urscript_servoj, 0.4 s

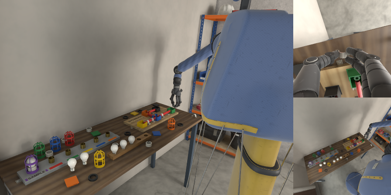R joints 80 96 -119 87 -51 2 -55, 361 -911 54, 0 -1 -100, -72 69 0, 18, tips 0 -20 176, 15 21 178, -15 20 177. Torso joints 911. Base. Camera 239 964 744, 21 -92 -32, -97 -23 5
servoj([1.3975, 1.6769, -2.0790, 1.5137, -0.8878, 0.0406, -0.9550])
rq_move(225)
set_thumb([0.000, -0.020, 0.176])
set_index([0.015, 0.021, 0.178])
set_middle([-0.015, 0.020, 0.177])
set_torso([0.911])
set_base([0.000, 0.000, 0.0000])

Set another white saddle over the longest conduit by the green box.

servoj([1.5005, 1.7143, -2.0480, 1.6769, -1.0319, -0.0488, -0.9685])
rq_move(250)
set_thumb([0.000, -0.012, 0.173])
set_index([0.015, 0.014, 0.176])
set_middle([-0.015, 0.015, 0.175])
set_torso([0.913])
